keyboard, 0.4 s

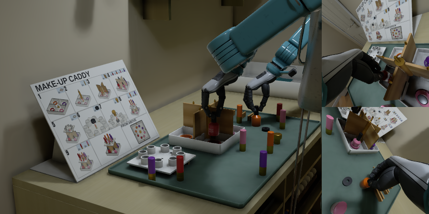R 336 487 1603, 0 100 0, -100 0 5, 9, tips 15 34 124, 24 57 126, 6 59 126. L 157 435 1381, 1 100 -2, 89 0 46, 9, tips 15 -33 125, 24 -57 125, 6 -57 125. Base. Camera 562, -1 28 96, 100 2 0

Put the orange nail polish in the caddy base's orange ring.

R> x9 L> f24 l2 x9
